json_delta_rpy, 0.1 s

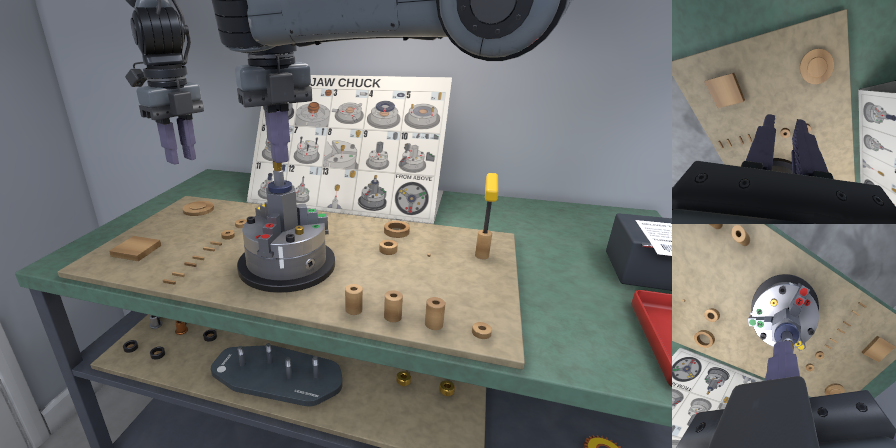R 258 87 203, 0 -1 -100, -66 76 0, 0. L 333 329 160, 0 0 -100, 92 -40 0, 24. Base. Camera -302 -206 382, 85 31 -43, 34 -94 -2

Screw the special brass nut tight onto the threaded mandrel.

{"right": {"position": {"x": 0.0, "y": 0.0, "z": 7.0}, "rotation": {"roll": 0.1, "pitch": 0.0, "yaw": 1.0}}}
